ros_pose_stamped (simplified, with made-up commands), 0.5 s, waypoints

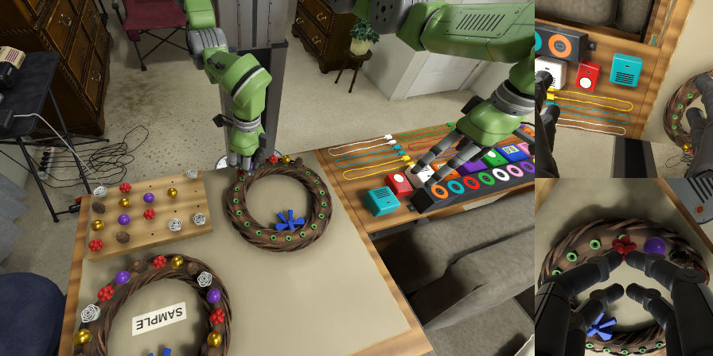R 438 -157 117, 0 0 -100, -72 70 0, 2, tips 19 -9 147, 18 9 147, -18 9 147, -18 -8 147. L 644 228 257, 0 0 -100, 19 -98 0, 126, tips 18 74 147, 18 -74 147, -18 -74 147, -18 74 147. Base. Camera 833 -258 627, -54 22 -81, 30 95 6
right_pose: {position: {x: 0.4378, y: -0.1574, z: 0.1170}, orientation: {x: -0.390, y: 0.921, z: 0.001, w: 0.002}}
right_gripper: {position: 0.0019}
right_thumb: {thumb_x: 0.0188, thumb_y: -0.0085, thumb_z: 0.1466}
right_index: {index_x: 0.0184, index_y: 0.0094, index_z: 0.1468}
right_middle: {middle_x: -0.0184, middle_y: 0.0094, middle_z: 0.1468}
right_ring: {ring_x: -0.0184, ring_y: -0.0079, ring_z: 0.1471}
left_pose: {position: {x: 0.6440, y: 0.2276, z: 0.2565}, orientation: {x: -0.995, y: -0.096, z: 0.000, w: 0.002}}
left_gripper: {position: 0.1261}
left_thumb: {thumb_x: 0.0184, thumb_y: 0.0740, thumb_z: 0.1466}
left_index: {index_x: 0.0184, index_y: -0.0741, index_z: 0.1465}
left_middle: {middle_x: -0.0184, middle_y: -0.0741, middle_z: 0.1465}
left_ring: {ring_x: -0.0184, ring_y: 0.0741, ring_z: 0.1465}
base: {forward: 0.0000, left: 0.0000, turn_left: 0.000}

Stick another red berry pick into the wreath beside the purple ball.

right_pose: {position: {x: 0.4365, y: -0.1577, z: 0.0992}, orientation: {x: -0.390, y: 0.921, z: 0.001, w: 0.002}}
right_gripper: {position: 0.0000}
right_thumb: {thumb_x: 0.0188, thumb_y: 0.0041, thumb_z: 0.1420}
right_index: {index_x: 0.0184, index_y: -0.0082, index_z: 0.1399}
right_middle: {middle_x: -0.0184, middle_y: -0.0077, middle_z: 0.1402}
right_ring: {ring_x: -0.0184, ring_y: 0.0101, ring_z: 0.1396}
left_pose: {position: {x: 0.6433, y: 0.2275, z: 0.2570}, orientation: {x: -0.995, y: -0.096, z: 0.000, w: 0.002}}
